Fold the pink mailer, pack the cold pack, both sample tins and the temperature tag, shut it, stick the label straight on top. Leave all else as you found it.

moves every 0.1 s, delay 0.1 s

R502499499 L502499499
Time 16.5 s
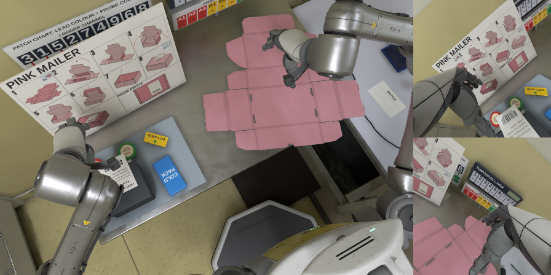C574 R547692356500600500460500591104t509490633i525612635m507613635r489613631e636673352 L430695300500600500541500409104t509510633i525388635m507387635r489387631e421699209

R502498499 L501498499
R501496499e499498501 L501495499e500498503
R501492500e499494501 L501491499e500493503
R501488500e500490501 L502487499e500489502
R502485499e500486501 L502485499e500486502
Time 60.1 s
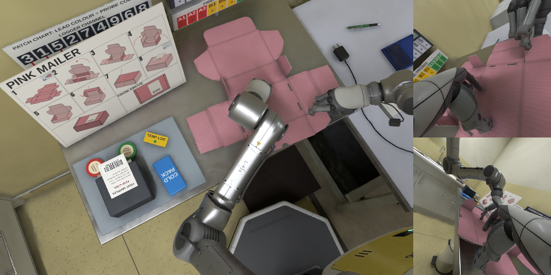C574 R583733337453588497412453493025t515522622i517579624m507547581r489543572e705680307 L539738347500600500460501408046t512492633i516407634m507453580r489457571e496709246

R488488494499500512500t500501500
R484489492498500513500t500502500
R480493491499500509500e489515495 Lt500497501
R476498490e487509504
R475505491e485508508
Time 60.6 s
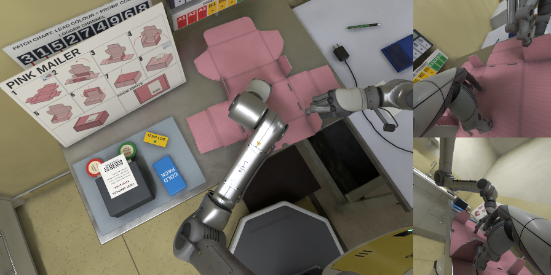C574 R576728334437577495423436495025t515522622i517579624m507547581r489543572e702686302 L539738347500600500460501408046t512492633i516407634m507453580r489457571e496709246

R477512491t500502500e484511504 Li500494500
R482518493e485514500
R487520494e486514497
R492514497
R498503499500500500500
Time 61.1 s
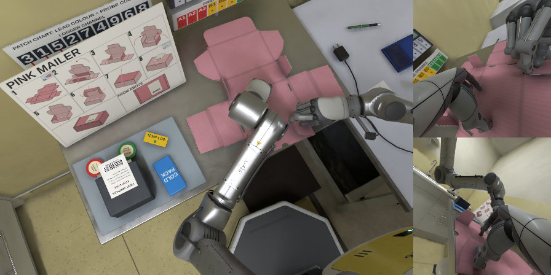C574 R566734330436577495423436494023t515524622i517579624m507547581r489543572e695691304 L539738347500600500460500408046t512492633i516407634m507453580r489457571e496709246

R506489502
R512477505 Li501494500
R516469507
R517467507t500499500 Li500493500
R516467507
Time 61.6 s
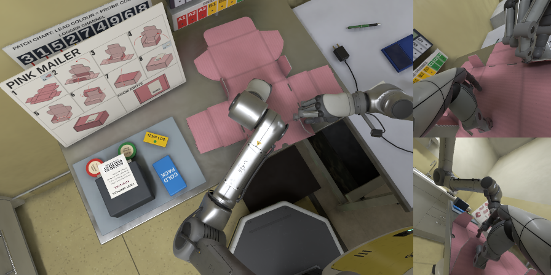C574 R570727332436577495423436494023t515524622i517579624m507547581r489543572e699687305 L539738347500600500460500408046t512492633i516407634m507453580r489457571e496708246

R517470510t500499500 L499512498500500500500
R521485522500498495500 Lt500497500
R525501535501496490500
R527510544502495487500e498479523
R528512545502494486500e496479524
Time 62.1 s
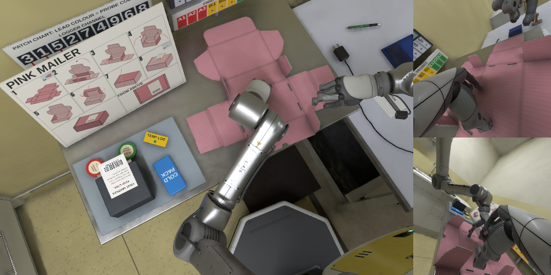C574 R581717341442581495419442492023t515523622i517579624m507547581r489544572e706676309 L539738347500600500460500408045t512492633i516407634m507453580r489457571e496709246

R529511544502495485500
R529511543502495486500
R527516541502495486500 Li500492500
R523522536502496488500
R514531522501498492500
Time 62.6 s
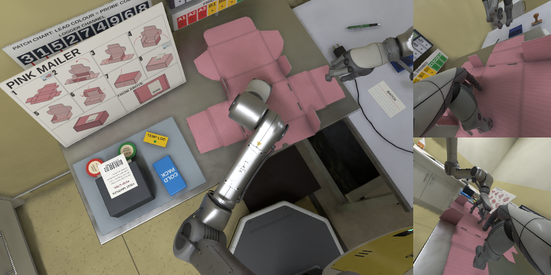C574 R596724363463593493409462482023t515523622i517579624m507547581r489544572e702668320 L539738347500600500460501408046t512492633i516407634m507453580r489457571e496709246

R506538509
R501532501
R500521500501500499500
R499509500 Li500491500
hold
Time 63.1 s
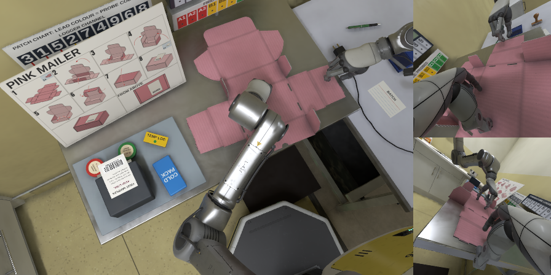C574 R601739369469595493407469480023t515523622i517579624m507547581r489544572e696674321 L539738347500600501460501408046t512492633i516407635m507453580r489457571e496709245

R499501499
hold
hold
R496501499t500499501
R493501497e498499503
